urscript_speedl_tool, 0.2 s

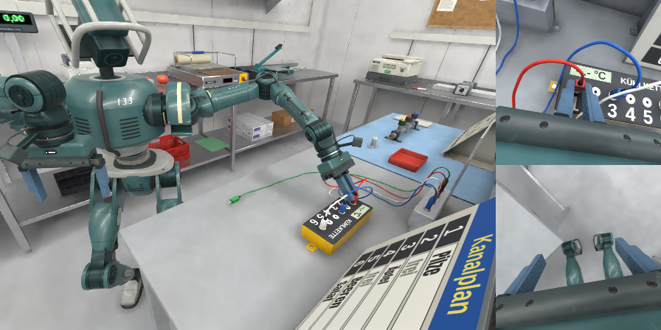R -346 321 414, 0 100 0, -98 0 -19, 110. L 324 403 568, 48 71 -51, -74 1 -67, 14. Base. Camera 465, 3 49 87, 100 -6 0

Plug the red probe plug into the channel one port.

speedl(in_tool([0.000, 0.000, 0.000, 0.00, 0.00, 0.00]), a=5) # right
rq_move(0) # right
speedl(in_tool([0.002, 0.000, 0.001, -0.01, -0.02, 0.00]), a=5) # left
rq_move(200) # left
set_base([0.000, 0.000, 0.00])
